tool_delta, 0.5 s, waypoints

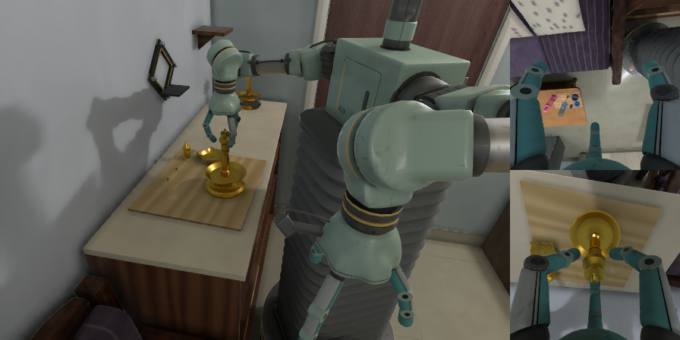R -71 436 864, 0 100 0, -54 0 -84, 50, tips 0 -33 146, 29 16 146, -29 17 146. L 134 372 265, 0 100 0, -27 0 96, 142, tips 0 82 147, 71 -41 147, -71 -41 147. Base. Camera 624, 2 53 85, 100 -5 0

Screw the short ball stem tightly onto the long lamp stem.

R500500499500500394501t500499501i501501501m499500500 L500501500500500500500 B500500500
